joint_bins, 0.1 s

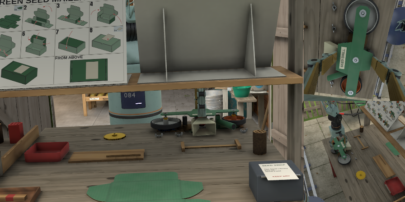R joints -30 41 124 0 14 -61, 574 311 935, 0 0 -100, -100 0 0, 121. Torso joints 231. Camera 2398 171 1363, -98 -3 -21, -2 100 -5

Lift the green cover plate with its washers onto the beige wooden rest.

128 127 127 128 130 128 162 128
